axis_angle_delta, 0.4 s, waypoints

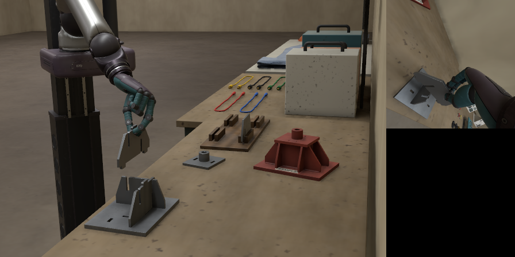R 723 -52 186, 39 -36 -85, 69 72 1, 1, tips 15 37 124, 25 53 126, 6 53 126, -10 43 56, -22 42 51. Base. Camera 1930 -482 521, -87 42 -26, 44 90 -2

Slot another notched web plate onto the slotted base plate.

position: 4.8 -5.6 -1.8; rotation: 0.67 -0.73 0.08 0.4; gripper: 0.0; thumb: 0.0 1.8 -0.7; index: -0.2 -0.8 -0.3; middle: -0.1 -1.0 -0.5; ring: 0.0 -0.1 0.0; little: 0.1 0.0 0.0
base: 0.0 0.0 0.0
